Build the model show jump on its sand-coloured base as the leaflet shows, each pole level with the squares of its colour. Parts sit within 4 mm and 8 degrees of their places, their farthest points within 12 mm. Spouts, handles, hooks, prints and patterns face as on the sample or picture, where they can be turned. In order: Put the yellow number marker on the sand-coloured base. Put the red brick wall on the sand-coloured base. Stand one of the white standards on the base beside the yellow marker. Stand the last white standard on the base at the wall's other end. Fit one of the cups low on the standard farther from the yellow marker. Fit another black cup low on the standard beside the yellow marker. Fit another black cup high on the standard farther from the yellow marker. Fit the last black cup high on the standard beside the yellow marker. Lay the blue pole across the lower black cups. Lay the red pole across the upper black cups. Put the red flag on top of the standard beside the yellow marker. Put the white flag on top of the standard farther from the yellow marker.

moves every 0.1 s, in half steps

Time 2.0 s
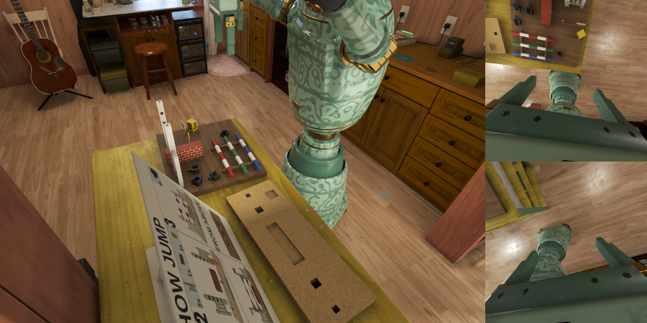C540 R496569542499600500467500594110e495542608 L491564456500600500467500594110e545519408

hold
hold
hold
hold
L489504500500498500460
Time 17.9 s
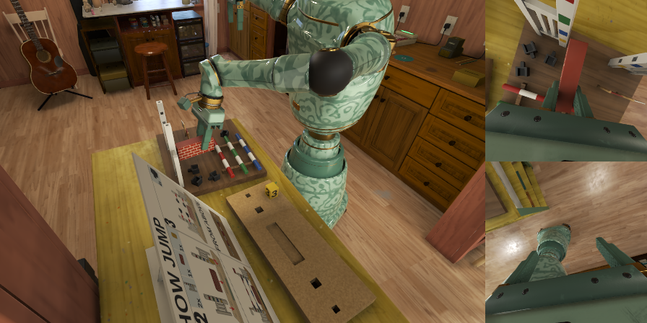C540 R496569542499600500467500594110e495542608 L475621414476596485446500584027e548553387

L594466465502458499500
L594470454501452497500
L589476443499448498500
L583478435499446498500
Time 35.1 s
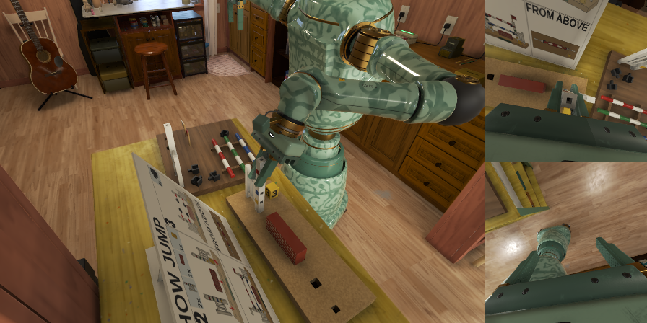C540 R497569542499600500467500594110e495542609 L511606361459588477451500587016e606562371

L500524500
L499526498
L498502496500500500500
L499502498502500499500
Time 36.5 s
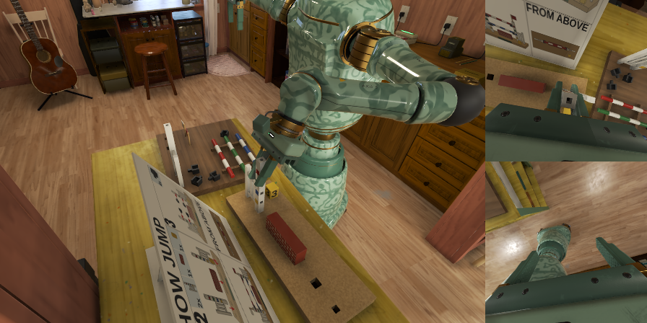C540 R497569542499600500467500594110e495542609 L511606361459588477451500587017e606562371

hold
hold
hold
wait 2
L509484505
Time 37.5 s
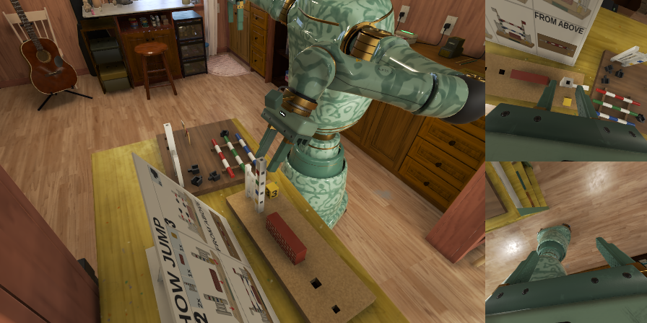C540 R497569542499600500467500594110e495542609 L517593364459588477451499587037e610561372

L511442526499500498504
L482460534499502498500
L452476542
L425480549500504500500
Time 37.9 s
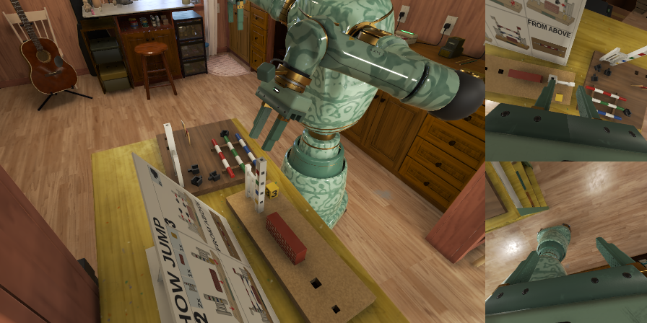C540 R497569542499600500467500594110e495542609 L511586371459588477452500587041e604559371

L411480557500506500500
L405480559500506500500e402468504
L405480559501506502500
L405480559499506503500
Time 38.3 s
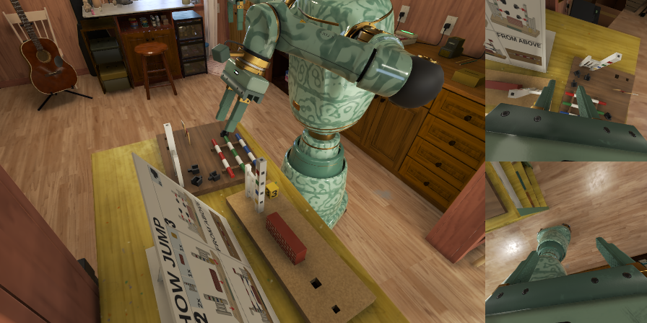C540 R497569542499600500467500594110e495542608 L491582384458589479455500589041e583552372

L404486562499508503500
L404498560
L407510556501506502500
L414528549501506502500
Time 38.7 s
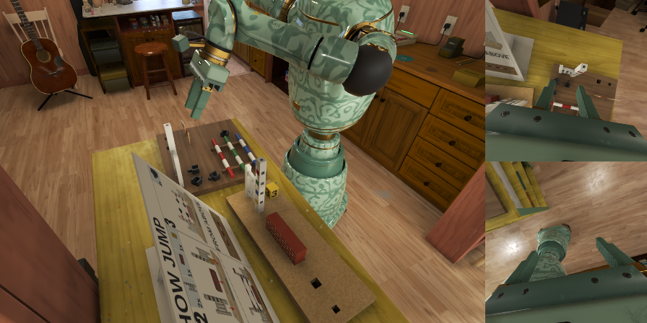C540 R497569542499600500467500594110e495542608 L471582396457588481460500591041e563549379

L427540539
L448542522498502501500
L468534507
L487520499
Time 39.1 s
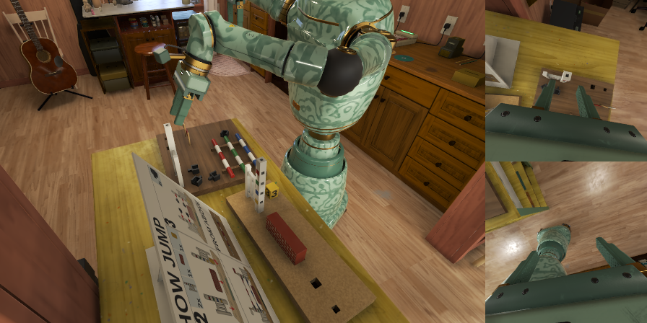C540 R496569542499600500467500594110e495542608 L461591400457588481461501592041e552552384

hold
hold
hold
hold
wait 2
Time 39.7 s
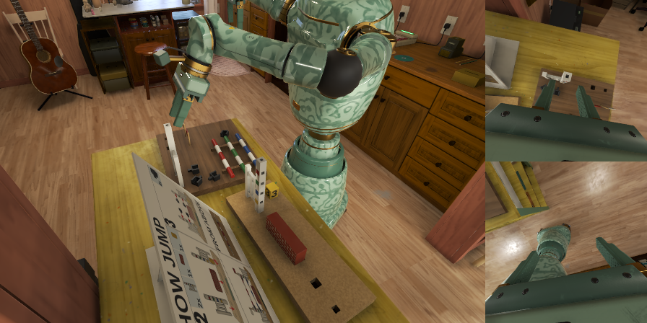C540 R497569542499600500467500594110e495542609 L461591400457588481461500592041e552553384

L494514496
L485530491501502502500
L476546488
L473552487501502502500
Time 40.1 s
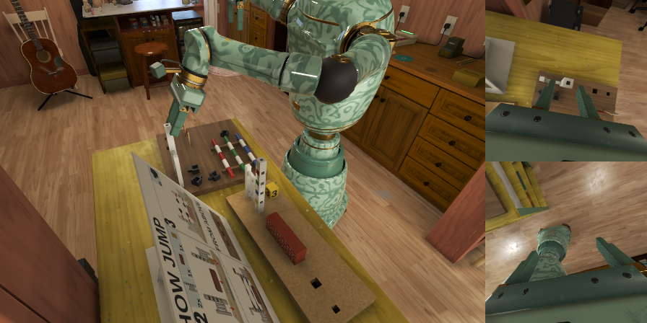C540 R497569542499600500467500594110e495542609 L457598398456588482462500592041e551557385

L475548491
L479540491
L484530494
L490522496
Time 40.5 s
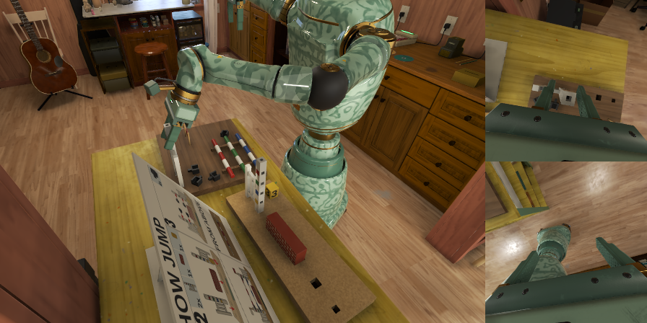C540 R497569542499600500467500594110e495542609 L453606397456588482462500592041e548562387

L497510499
L500502500
hold
L500498500500500500460
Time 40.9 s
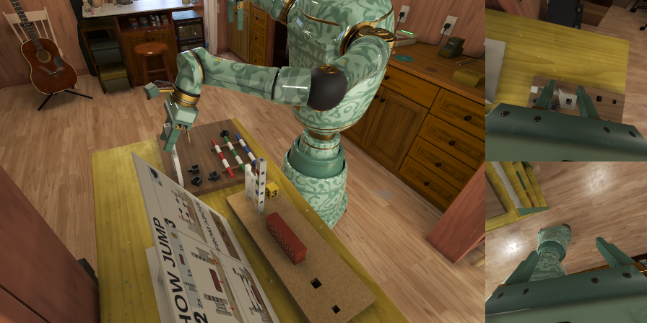C540 R497569542499600500467500594110e495542609 L453607396456588482462500592041e547562387

hold
hold
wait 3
L502486499
L502474499
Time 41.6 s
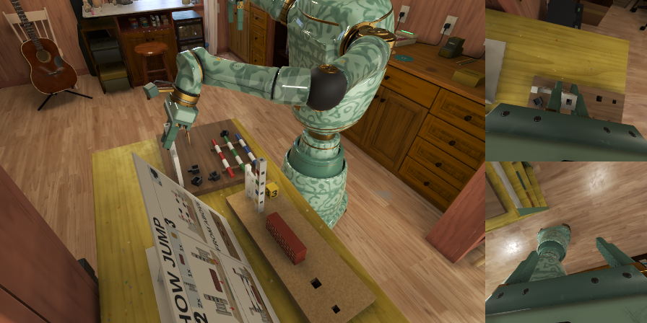C540 R497569542499600500467500594110e495542609 L453606396456588482462500592016e547562387

L503464501
L503458501
L504438498
L508420494e505454502
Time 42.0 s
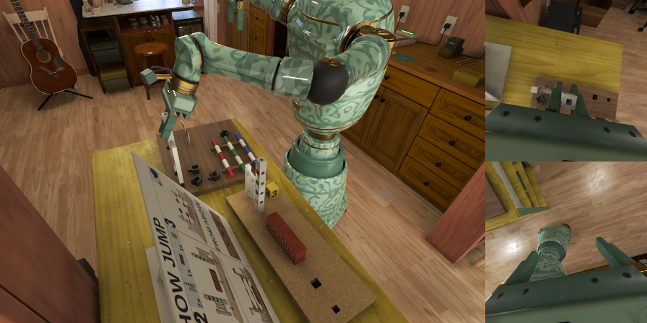C540 R497569542499600500467500594110e495542609 L453597396456588482462500592016e547558387

L521404483e514450496
L534400468500498500500e524454490
L545402457
L550406453500498500500
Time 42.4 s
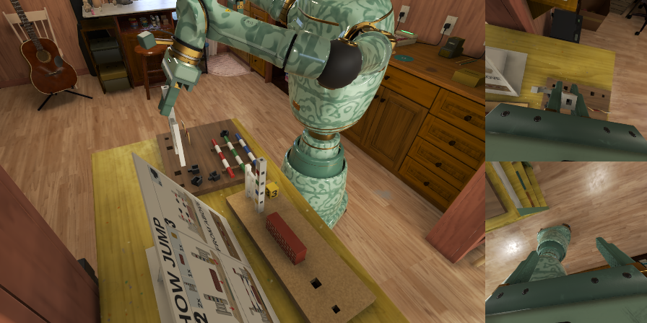C540 R497569542499600500467500594110e495542609 L459577390456588482461499592016e552548385

L556414448
L562422441499496498500
L568432435
L575440430500496500500
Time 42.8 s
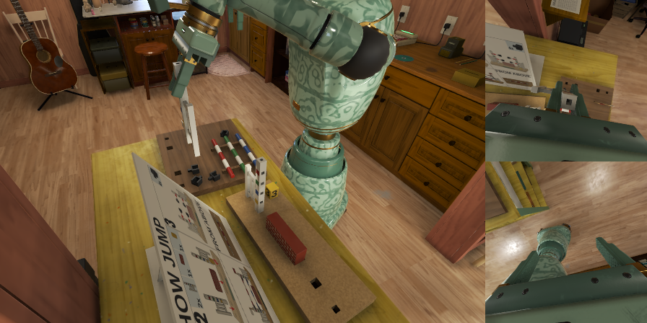C540 R497569542499600500467500594110e495542609 L472560378456588481460500591016e562542381

L578454426500496500500
L581464423500496500500
L582476422499496498500
L584484421499496498500
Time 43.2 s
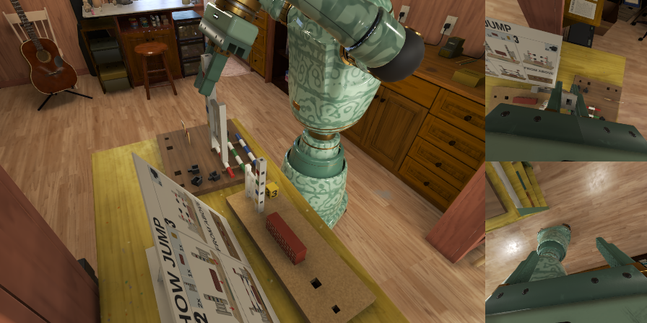C540 R497569542499600500467500594110e495542609 L486553364456588480458499591016e574542377

L584492421500496500500
L583502420500494500500
L583514420
L582522422500496500500
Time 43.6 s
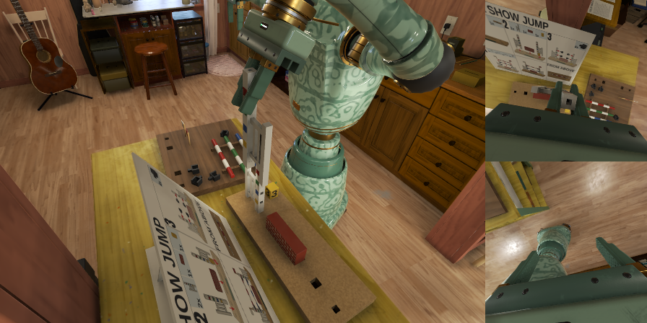C540 R497569542499600500467500594110e495542609 L506553345457588479455499589016e587546373

L581534425500496500500
L578544426
L573556431499496498500
L568566435
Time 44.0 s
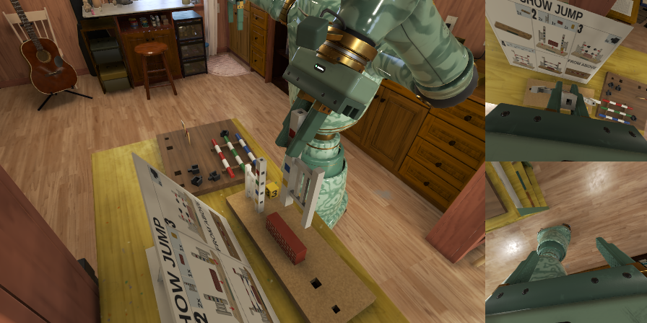C540 R497569542499600500467500594110e495542609 L520560331458588478453499588016e599553371

L562576441500496500500
L558582447
L551584455500498500500
L539580464500498500500
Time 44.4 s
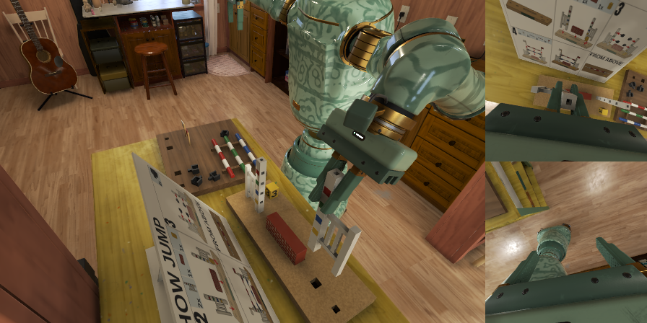C540 R497569542499600500467500594110e495542609 L534579318458588477451499587016e609559372

L527564476
L516546487
L507524495
hold
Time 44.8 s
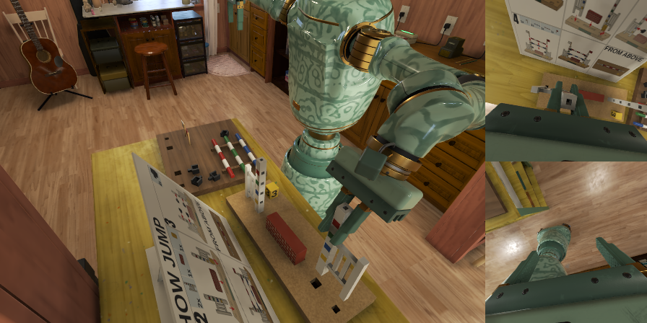C540 R497569542499600500467500594110e495542609 L538589314459588477450499587016e614561373

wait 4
L501498502
hold
hold
L500512500
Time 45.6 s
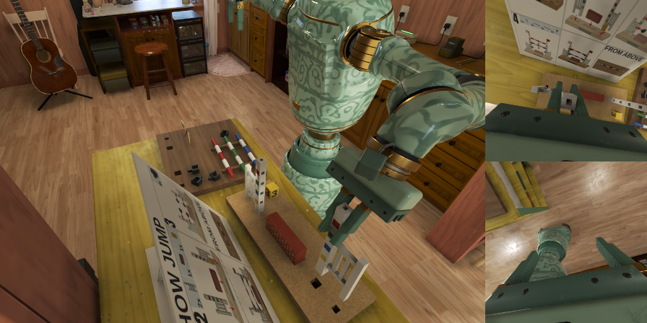C540 R497569542499600500467500594110e495542609 L538590314458588477450499587016e614561373

L498526501
L498538501
L498540501
L500536500
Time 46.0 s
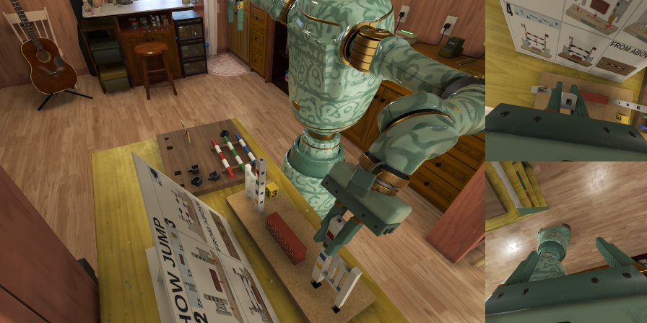C540 R497569542499600500467500594110e495542609 L537597314459588477450499587016e615562373

L500528500
L500516500
hold
hold
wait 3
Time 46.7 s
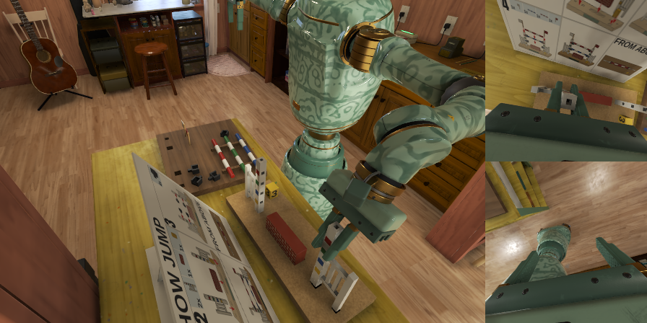C540 R497569542499600500467500594110e495542609 L537601314459588477450499587016e615562373

hold
L500500500
L502504499500498500500
L502508499
L503510501
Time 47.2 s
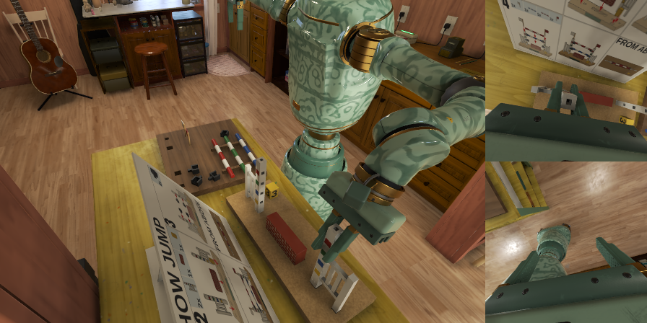C540 R497569542499600500467500594110e495542609 L537602314459588476450499586016e615562373

L501512502
L500512500
L500512500
L500512500
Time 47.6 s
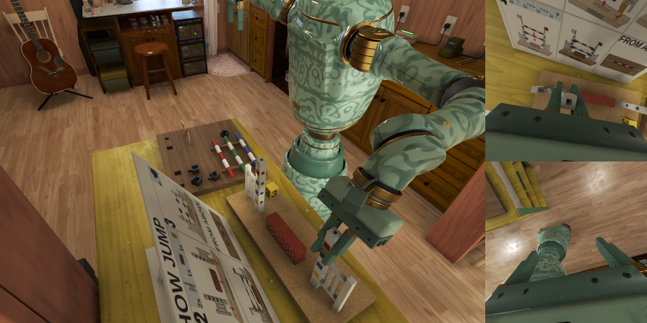C540 R497569542499600500467500594110e495542609 L537604314459588476449500586016e616563373

L501512502
L500512500
L500512500502500499500
L500512500
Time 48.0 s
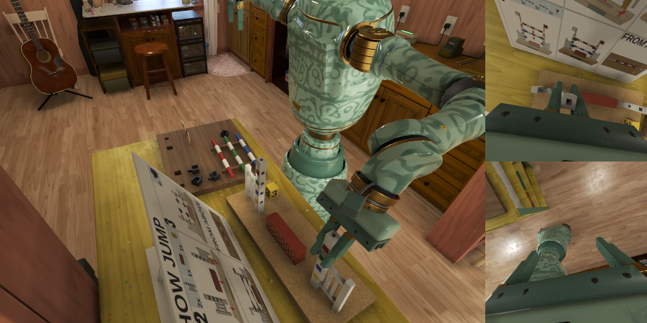C540 R497569542499600500467500594110e495542609 L537606314459588476449500586016e616563373

L500516500
L502522499
L500524500
hold
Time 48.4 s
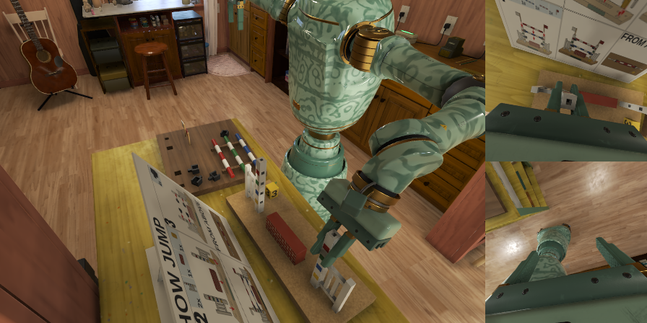C540 R497569543499600499467500594110e495542609 L537606314458588476450500586016e616563373

L498504496502500499500
hold
L499504498
hold
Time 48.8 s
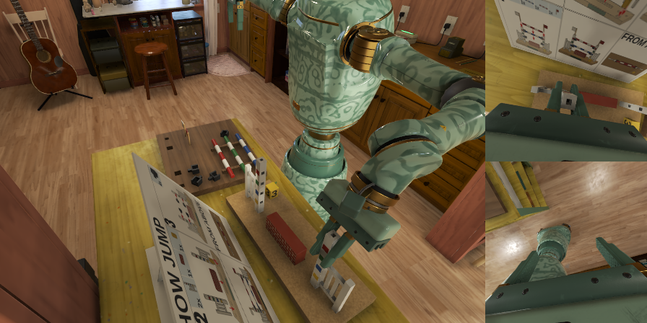C540 R497569542499600500467500594110e495542608 L537606314459588476450500586016e616563373

hold
hold
L500500500
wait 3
L500500500500500500521
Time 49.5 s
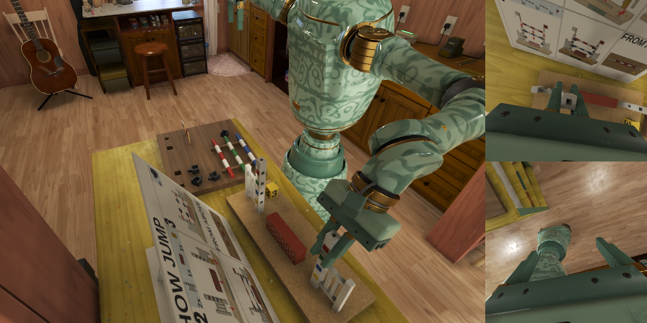C540 R497569542499600500467500594110e495542609 L537606314459588476450500586016e616563373

hold
hold
hold
hold
hold
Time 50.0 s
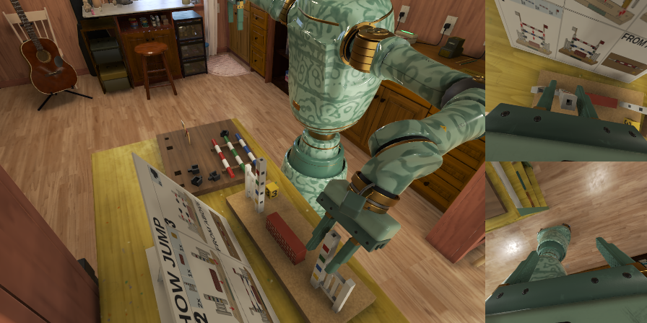C540 R497569542499600500467500594110e495542609 L537606314459588476450500586037e616563373

L509484505
L520464511
L531440517
L533424523502502499503
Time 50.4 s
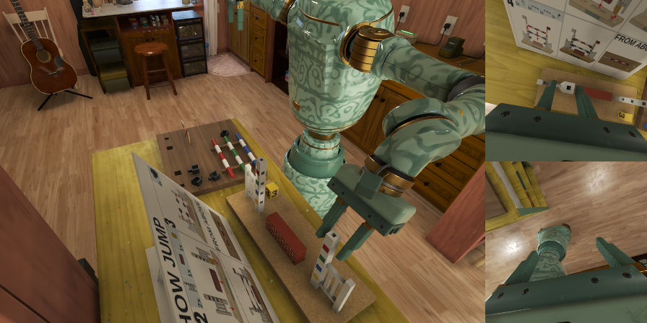C540 R497569542499600500467500594110e495542609 L542597316459588476450500586037e619562374

L524424536501510497500
L507432549499518498500
L482446570500530500500
L461456588502538499500
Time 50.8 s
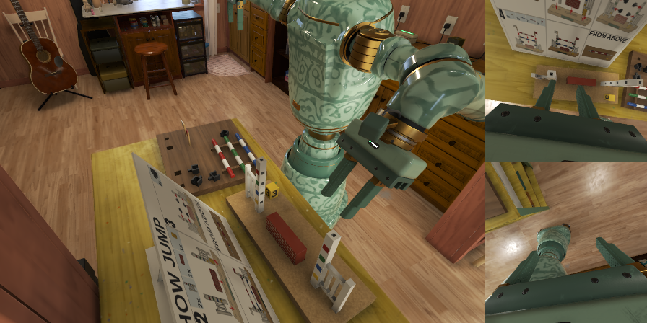C540 R497569542499600500467500594110e495542608 L541584328456588483464500593040e622561375

L448472600501544497500
L444486604501548497500
L444496604502554499500
L445504603502556499500
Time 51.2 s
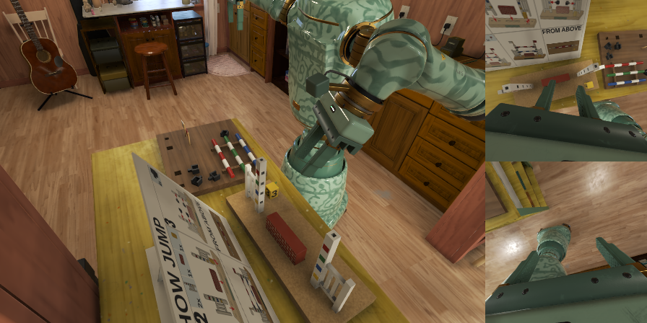C540 R497569542499600500467500594110e495542608 L530581349454589499498500600040e619561374

L445510603502558499500
L448514600499560498500
L449516597499560498500
L452518598500562500500
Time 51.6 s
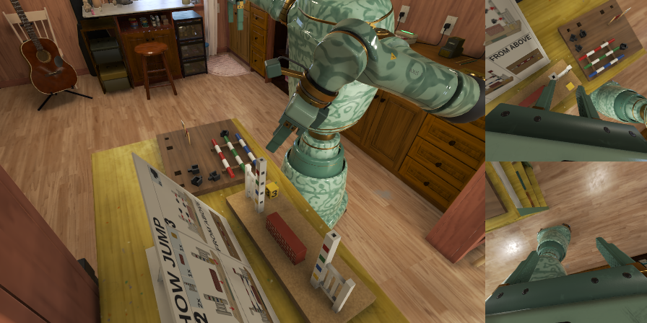C540 R497569542499600500467500594110e495542608 L520584368458589515535500594040e610561372

L455522595502560499500e446496490
L455524595500562500500e440494492
L456524592500562500500
L456528592499562498500
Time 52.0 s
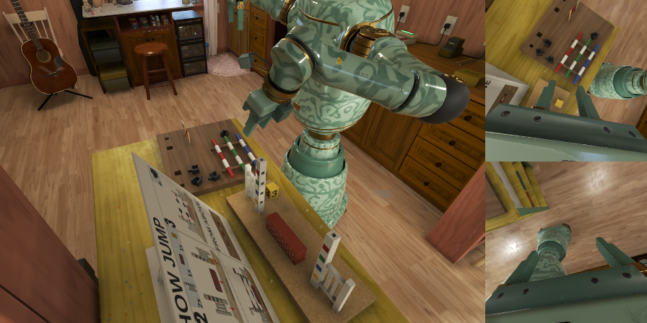C540 R497569542499600500467500594110e495542608 L510590390471590534576500565040e598560371

L457530589499558498500
L458532587498558501500
L458536587498556501500
L458540587500556500500
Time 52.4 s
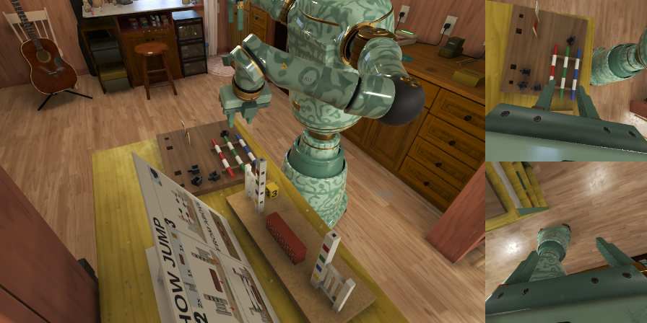C540 R497569542499600500467500594110e495542608 L501597409488590541596500527040e579562372

L457544585500554500500
L459550584499552503500
L460556582499548503500
L462558581498544501500
